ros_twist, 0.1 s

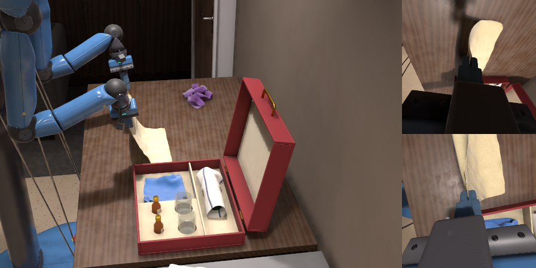R 364 -46 196, 17 46 -87, 98 -1 18, 2. L 367 236 207, 17 -27 -95, 98 -1 18, 1. Base. Camera 359 -1693 1172, 14 84 -53, 99 -16 1

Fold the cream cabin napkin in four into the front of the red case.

right_twist: {linear: {x: -0.102, y: -0.008, z: -0.127}, angular: {x: -0.06, y: 0.53, z: 0.00}}
right_gripper: {position: 0.004}
left_twist: {linear: {x: -0.094, y: -0.011, z: -0.125}, angular: {x: 0.02, y: 0.47, z: 0.01}}
left_gripper: {position: 0.000}
cmd_vel: {linear: {x: 0.000, y: 0.000}, angular: {z: 0.00}}
